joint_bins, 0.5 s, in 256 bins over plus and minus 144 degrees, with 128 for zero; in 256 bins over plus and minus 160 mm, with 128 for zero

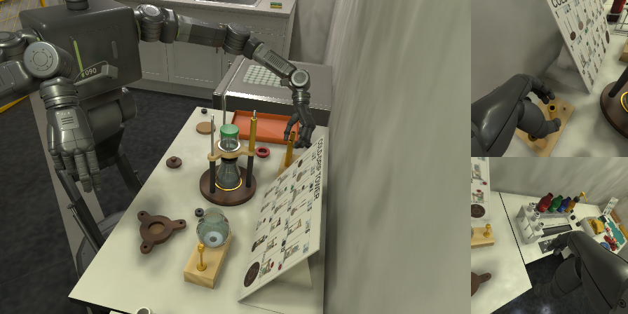R joints 83 54 -62 114 -122 101 -111, 480 -266 342, 0 0 -100, 94 -34 0, 69, tips 16 5 124, 21 90 125, 4 89 125, -10 40 66, -21 39 60. L joints 63 62 -78 59 131 -50 -28, 536 414 120, -10 -49 -87, -98 20 0, 36, tips 15 -21 124, 24 -73 125, 6 -72 126, -10 -40 66, -21 -39 60. Torso joints 380. Base. Camera 1048 -465 803, -52 60 -61, 73 68 4

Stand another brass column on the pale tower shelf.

128 128 128 128 128 128 128 184 128 128 128 128 128 128 128 128 128 128 128 128 128 128 128 128 128 128 128 128 128 128 96 128 128 128 128 128 128 128 128 128 128 128 128 128 128 128 128 128 128 128
